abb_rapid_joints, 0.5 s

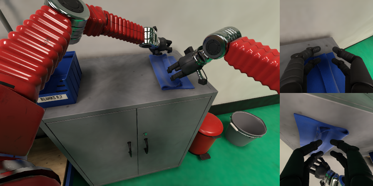R joints 92 3 -80 72 77 -60 -81, 626 181 966, 31 53 -79, -86 50 0, 20, tips 18 -18 147, 18 18 147, -18 18 146, -18 -17 147. L joints -65 147 43 67 -121 17 7, 840 337 961, 85 -2 -53, 21 -91 37, 30, tips 18 23 147, 18 -23 146, -18 -23 146, -18 23 147. Torso joints 363. Camera 120 45 1294, 63 40 -66, 54 -84 0
T_ROB_R: MoveAbsJ [92.0,3.4,-80.1,72.2,77.4,-60.2,-80.6], vmax, fine, tool0;
T_ROB_R: g_MoveTo 19.6;
T_ROB_R: Set_thumb [18.2,-17.8,146.7];
T_ROB_R: Set_index [18.4,17.7,146.7];
T_ROB_R: Set_middle [-18.4,18.0,146.5];
T_ROB_R: Set_ring [-18.4,-16.6,146.8];
T_ROB_L: MoveAbsJ [-65.0,146.6,42.7,66.8,-120.5,17.3,6.6], vmax, fine, tool0;
T_ROB_L: g_MoveTo 30.3;
T_ROB_L: Set_thumb [18.4,23.3,146.5];
T_ROB_L: Set_index [18.4,-23.0,146.5];
T_ROB_L: Set_middle [-18.4,-23.0,146.4];
T_ROB_L: Set_ring [-18.4,23.2,146.5];
Set_torso [363.5];

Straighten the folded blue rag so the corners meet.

T_ROB_R: MoveAbsJ [90.7,1.8,-83.4,74.4,74.3,-57.6,-75.6], vmax, fine, tool0;
T_ROB_R: g_MoveTo 11.5;
T_ROB_R: Set_thumb [18.2,-14.2,146.3];
T_ROB_R: Set_index [18.4,14.7,146.2];
T_ROB_R: Set_middle [-18.4,14.7,146.2];
T_ROB_R: Set_ring [-18.4,-14.8,146.3];
T_ROB_L: MoveAbsJ [-51.8,140.6,40.3,80.4,-116.3,23.2,3.0], vmax, fine, tool0;
T_ROB_L: g_MoveTo 40.5;
T_ROB_L: Set_thumb [18.4,28.7,146.5];
T_ROB_L: Set_index [18.4,-29.2,146.5];
T_ROB_L: Set_middle [-18.4,-27.6,146.4];
T_ROB_L: Set_ring [-18.4,27.6,146.5];
